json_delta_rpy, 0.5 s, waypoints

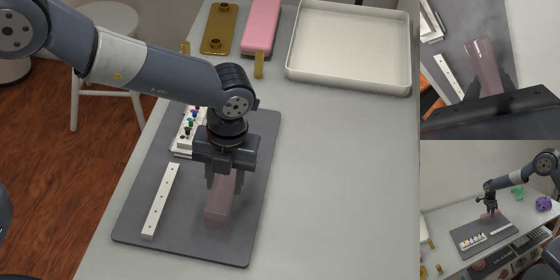R 542 282 78, -1 0 -100, 100 4 -1, 42. Camera 691 -339 833, -19 68 -71, 96 27 0

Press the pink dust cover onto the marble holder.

{"arm": {"position": {"x": -41.4, "y": 68.3, "z": 40.2}, "rotation": {"roll": 0.1, "pitch": -0.2, "yaw": 0.3}, "grip": 0.30}}
